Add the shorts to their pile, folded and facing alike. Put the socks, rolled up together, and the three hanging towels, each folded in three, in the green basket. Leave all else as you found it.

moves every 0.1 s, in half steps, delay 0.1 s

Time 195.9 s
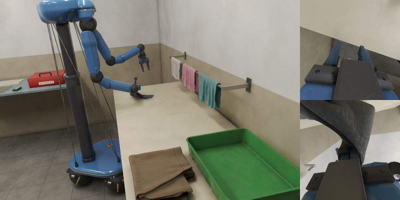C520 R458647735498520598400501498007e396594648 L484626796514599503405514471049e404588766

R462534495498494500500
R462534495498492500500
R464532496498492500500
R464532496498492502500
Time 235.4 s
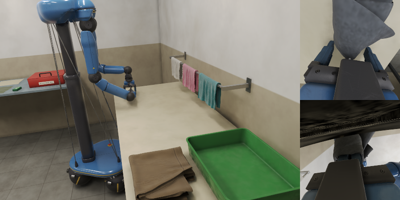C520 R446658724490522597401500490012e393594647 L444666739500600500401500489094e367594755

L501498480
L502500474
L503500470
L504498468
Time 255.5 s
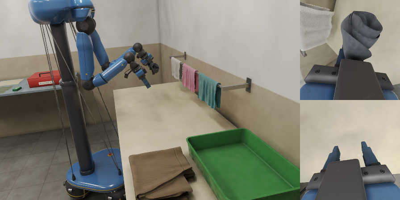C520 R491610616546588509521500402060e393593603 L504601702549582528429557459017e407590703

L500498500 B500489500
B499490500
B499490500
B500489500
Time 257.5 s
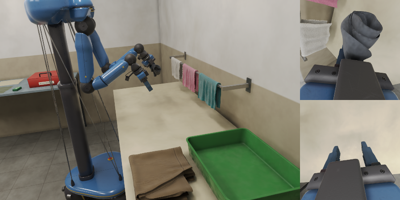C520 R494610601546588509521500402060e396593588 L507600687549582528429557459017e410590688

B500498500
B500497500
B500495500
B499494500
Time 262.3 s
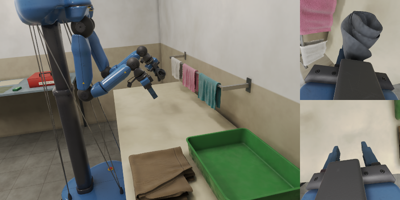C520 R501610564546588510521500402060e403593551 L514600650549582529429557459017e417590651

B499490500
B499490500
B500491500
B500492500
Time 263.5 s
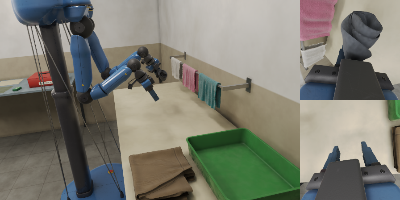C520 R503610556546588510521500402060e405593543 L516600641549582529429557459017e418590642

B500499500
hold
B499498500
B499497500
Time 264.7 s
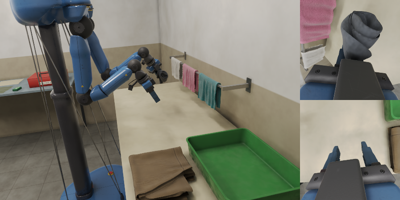C520 R504610549546588510521500402060e406593536 L517600635549582529429557459017e420590636

B499490500
B499490500
B500490500
B500489501
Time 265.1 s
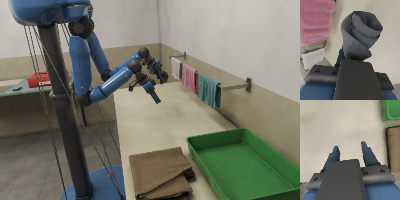C520 R505610545546588510521500402060e407593532 L517600631549582529429557459017e420590632

B500489501
B500490500
B500490499
B499490500
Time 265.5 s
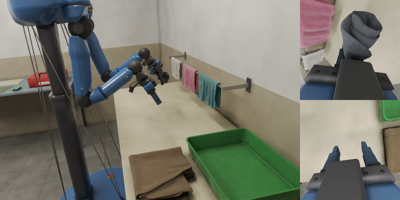C520 R506610540546588510521500402060e408593527 L518600626549582529429557459017e421590627

B499491500
B500492500
B500492500
B500492500
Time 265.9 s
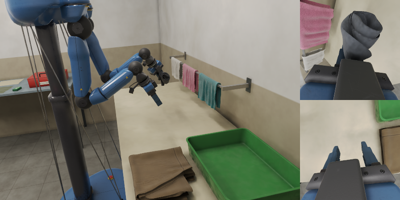C520 R506610537546588510521500402060e408593523 L519600622549582529429557459017e422590623

B500493500
B500495500
B500496500
B500497500
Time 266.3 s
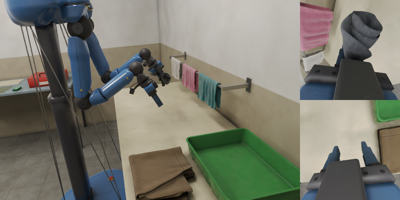C520 R507610534546588510521500402060e409593521 L520600620549582529429557459017e422590621

B500497500
hold
hold
B500499500
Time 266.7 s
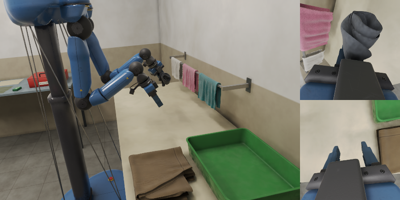C520 R507610533546588510521500402060e409593520 L520600619549582529429557459017e423590620

hold
B499497500
B499496500
B500495500
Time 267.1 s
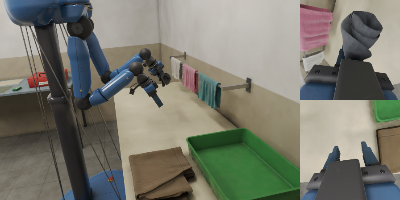C520 R507610532546588509521500402060e409593519 L520600618549582528429557459017e423590619

B500494500
B500493500
B500493500
B500492500
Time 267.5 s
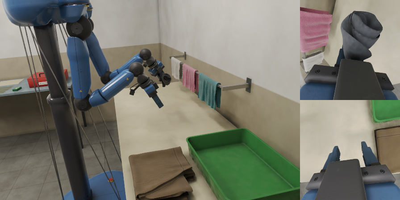C520 R508610529546588510521500402060e410593516 L520600615549582529429557459017e423590616

B500491500
B500491500
B499491500
B499490500
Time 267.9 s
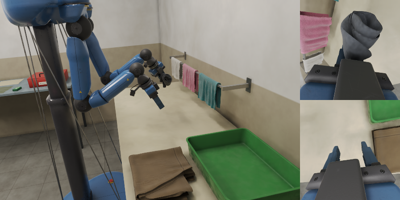C520 R508610526546588510521500402060e410593512 L521600611549582529429557459017e424590612

B500489500
B500489500
B500490500
B500490500
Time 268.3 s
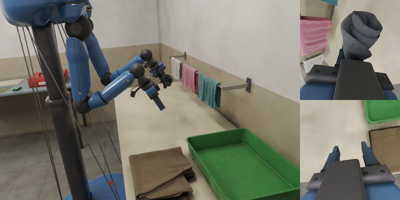C520 R509610521546588510521500402060e411593508 L522600607549582529429557459017e425590608

B500490500
B499490500
B499490500
B500491500
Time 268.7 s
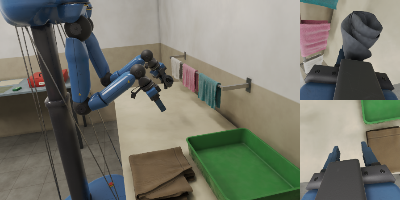C520 R510610517546588510521500402060e412593503 L523600603549582529429557459017e426590603

B500491501
B500492500
B500493500
B500494500
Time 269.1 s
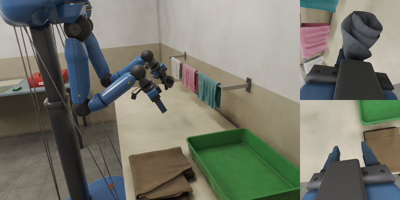C520 R511610513546588510521500402060e413593500 L524600599549582529429557459017e426590600

B500494500
B500495500
B500497500
B499498500
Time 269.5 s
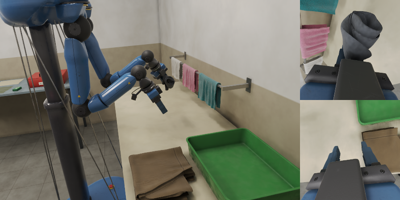C520 R511610511546588510521500402060e413593498 L524600597549582529429557459017e427590598

hold
hold
B500499500
B500498500
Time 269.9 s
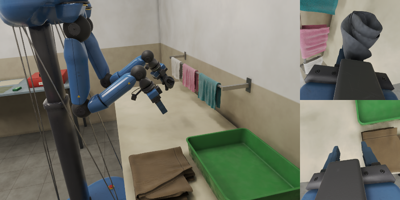C520 R511610511546588510521500402060e413593497 L524600597549582529429557459017e427590597

B500497500
B500496500
B500494500
B500493500
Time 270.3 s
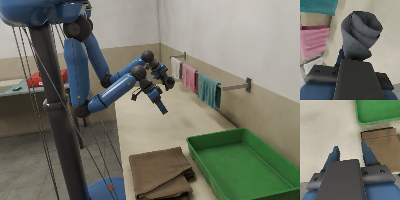C520 R511610509546588510521500402060e413593496 L524600595549582529429557459017e427590596

B500493500
B500493500
B500492500
B500491500
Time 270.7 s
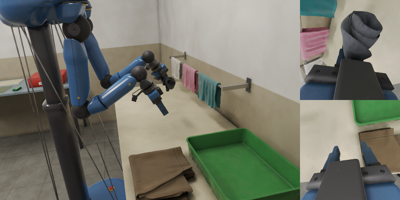C520 R512610506546588510521500402060e414593492 L525600592549582529429557459017e428590592

B500490500
B499490500
B499490500
B500489500
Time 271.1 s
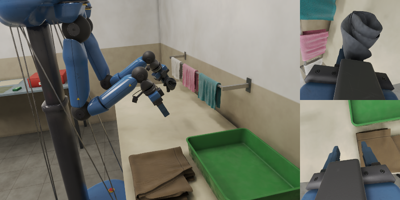C520 R513610501546588510521500402060e415593488 L526600587549582529429557459017e428590588

B500489500
B500490500
B500490500
B500490500
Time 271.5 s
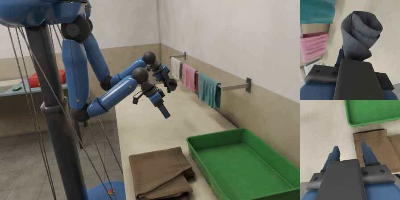C520 R514610497546588510521500402060e416593484 L527600583549582529429557459017e429590583

B499491500
B499492500
B500492500
B500492500
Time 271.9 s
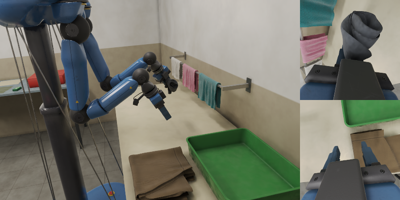C520 R514610493546588510521500402060e416593480 L527600579549582529429557459017e430590580

B500493500
B500495500
B500496500
B500497500
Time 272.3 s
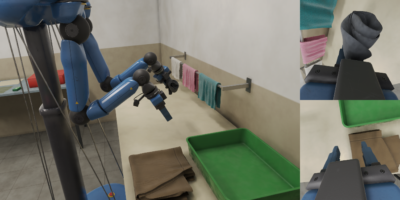C520 R515610490546588510521500402060e417593477 L528600576549582529429557459017e431590577

B500498500
hold
B500496498
B501489493
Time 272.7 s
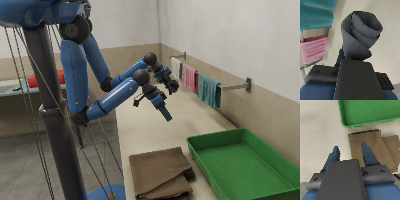C520 R515610490546588509521500402060e417593476 L528600576549582528429557459017e431590576

B503479487
B505469480
B506459473
B507452468
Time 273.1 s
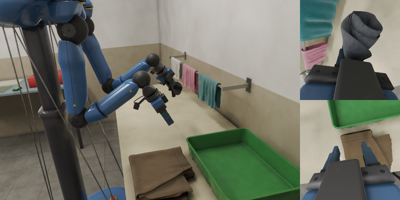C520 R517609472546588506515499401060e419593463 L535600557551582525427557463017e438590562

B507446464
B507443462
B507441460
B507441460
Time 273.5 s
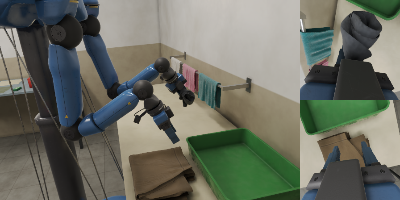C520 R518610433547588501504500400060e419593437 L546601516553582520423557472017e450590533

B507442461
B507446463
B507451466
B506458471
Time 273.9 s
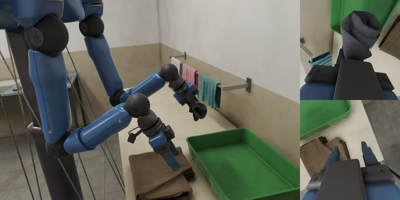C520 R514610396547588496492500400060e417593412 L551600475555582514420557481017e458590504

B505467477
B503476484
B502486490
hold
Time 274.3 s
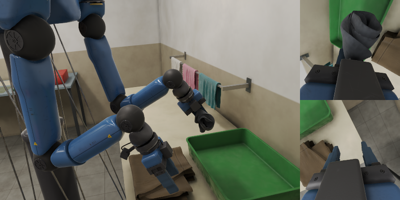C520 R511610379546588494487500401060e414593400 L552600455556582511419557485017e461590490

hold
hold
hold
hold
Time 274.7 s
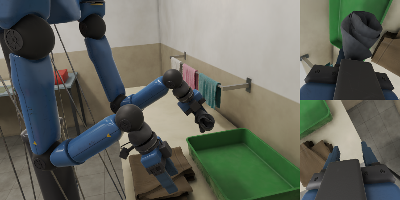C520 R511609381546588493487499401060e414593401 L552600457556582510419557485017e461590490

hold
B500500500
R500504500 L500504500
R499514504e500516500 L499514504e500516500
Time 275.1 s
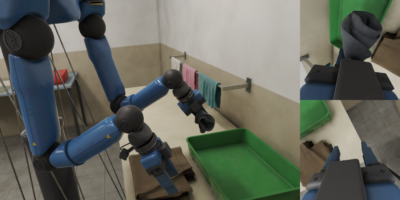C520 R511610380546588494487500401060e414593401 L552601456556582510419557485017e461590490

R499526504e500532500 L499528504e500532500
R500538500e500540500 L500540500e500540500
R500548498e496540501 L500548498e498542502
R500554498e494542501 L500552498e495544503
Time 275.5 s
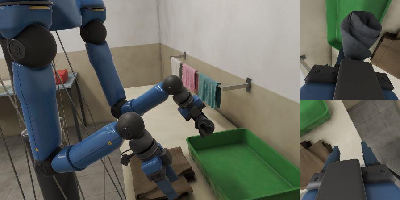C520 R511619380546588493487500401060e414601401 L552609457556582510419557485017e460598490

R500546500e498542500 L500544500e498542502
R500538500e500540500 L500538502e500540500
R500536500e500540500 L500538502e500540500
R500538500e500540500 L500540500e500540500
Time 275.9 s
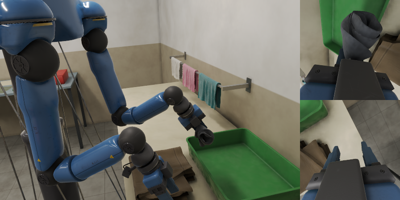C520 R511628380546588494487500401060e413610401 L552619457556582510419557485017e460607491

R500538500e500540500 L500538498e500540500
R500538500e500540500 L498536498e500540498
R500540500e500540500 L498540500e500540500
R500538500e500540500 L500538502e500540500
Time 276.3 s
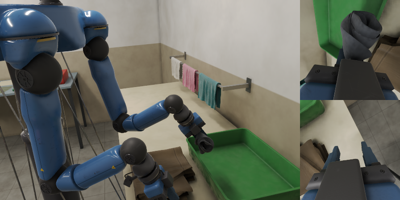C520 R511637380546588494487500401060e414619401 L552628457556582510419557485017e460616491

R500538500e500540500 L500538502e500540500
R500534500e502540498 L500534500e502540498
R500524500e506540499 L500524500e505536497
hold
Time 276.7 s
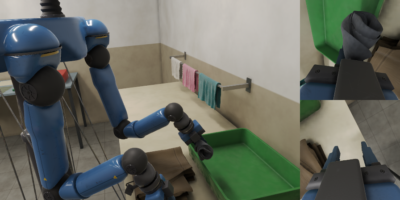C520 R511644380546588493487500401060e414628401 L552635457556582510419557485017e461625490

L500500500
hold
hold
R498502500
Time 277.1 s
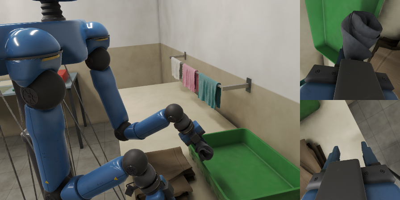C520 R511644380546588494487500401060e415628401 L552635457556582510419557485017e461625490

hold
hold
L518500491500504498500
L544500479501508494500
